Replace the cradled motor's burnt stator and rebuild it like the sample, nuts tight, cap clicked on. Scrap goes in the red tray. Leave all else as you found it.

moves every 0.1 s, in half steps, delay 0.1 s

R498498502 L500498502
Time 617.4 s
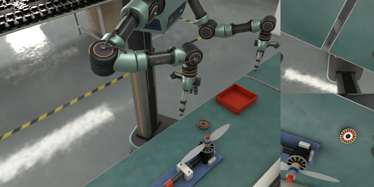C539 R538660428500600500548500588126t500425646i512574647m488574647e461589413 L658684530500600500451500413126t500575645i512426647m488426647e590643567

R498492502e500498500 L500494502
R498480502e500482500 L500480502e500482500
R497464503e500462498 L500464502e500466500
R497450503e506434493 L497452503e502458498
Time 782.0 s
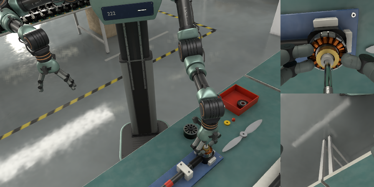C539 R394639443500600500600500504126t500425646i512574647m488574647e341568501 L552694390500600500581499558034t500527629i512475631m488475631e545619467

L502498502500384500500
L502498502498388500500
L502498502498386500500
L502498502500384500500
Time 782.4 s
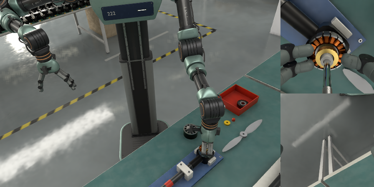C539 R394639443500600500600500504126t500425646i512574647m488574647e341568501 L552694390500600500512500599034t500527629i512475631m488475631e545619467

L502498502500386500500
L502496502500386500500
L502498502498386500500
L502498502498384500500
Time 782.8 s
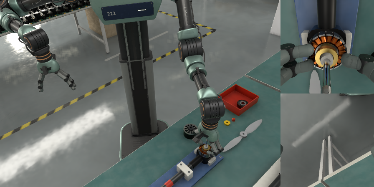C539 R394639443500600500600500504126t500425646i512574647m488574647e341568501 L552694390500600500427500569034t500527629i512475631m488475631e545619468

L502498502500386500500
L502496502500384500500
L502498502500386500500
L502498502500386500500
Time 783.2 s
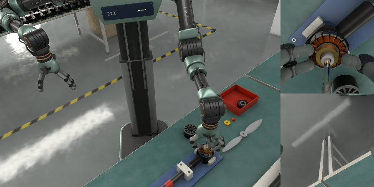C539 R394639443500600500600500504126t500425646i512574647m488574647e341568501 L552694390500600500400500503034t500527629i512475631m488475631e545619467

L502498500498386500500
L502498502498386500500
L499498504500386500500
L500496502500390500500t500495500i500504500m500504500
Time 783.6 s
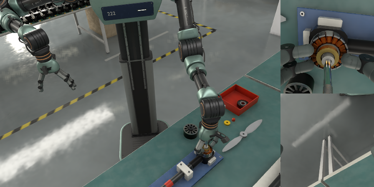C539 R394639443500600500600500504126t500425646i512574647m488574647e341568501 L552694390500600500438500422034t500527629i512475631m488475631e545619468

L502498500500400500500t500494500i500505500m500505500
L502498500500418500500i500505500m500505500
L502498502500450500500t500497500i500505500m500505500
Lt500503500i500505500m500505500
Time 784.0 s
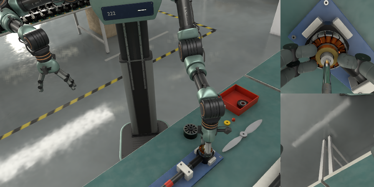C539 R394639443500600500600500504126t500425646i512574647m488574647e341568501 L551693389500600500489500401025t500522630i512480631m488480631e545619467

L503500505500500500500i500505500m500505500
L503498503500508500500i500505500m500505500
L502498500500532500500t500499500i500501500m500501500
L502498500500562502500t500495498i500502498m500502498
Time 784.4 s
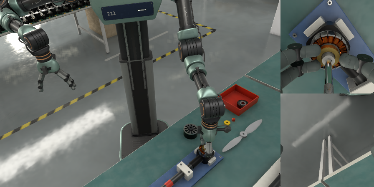C539 R394639443500600500600500504126t500425646i512574647m488574647e341568501 L552693390500600500488500401023t500525630i512484631m488484631e545619468

L502498500500590502500t500491497i500505497m500504497
L502500500498606500500t500490495i500507496m500506496
L502498500498612500500
L502498500500616500500t500491496i500509496m500508496
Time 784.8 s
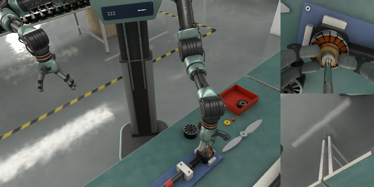C539 R394639443500600500600500504126t500425646i512574647m488574647e341568501 L552694390500600500423500436021t500522629i512483631m488484630e545620468

L502498500500618500500
L500498500500614500500
L500498500500614502500
L500498500500614502500
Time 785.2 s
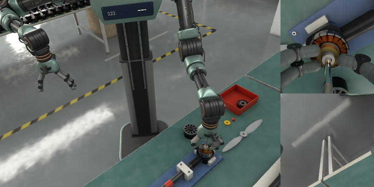C539 R394639443500600500600500504126t500425646i512574647m488574647e341568501 L552694390500600500400500504021t500521629i512483631m488484630e545619468

L500498502500614500500
L500498502500616500500
L498498502500616500500
L498498502500616500500
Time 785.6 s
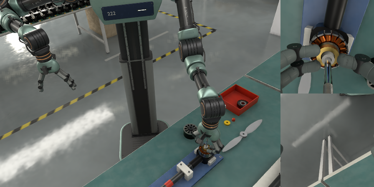C539 R394639443500600500600500504126t500425646i512574647m488574647e341568501 L552694390500600500436500577021t500521629i512483631m488484630e545619468

L498498502500614500500
L499498504500616500500
L499498504500616500500
L499500504502614500500
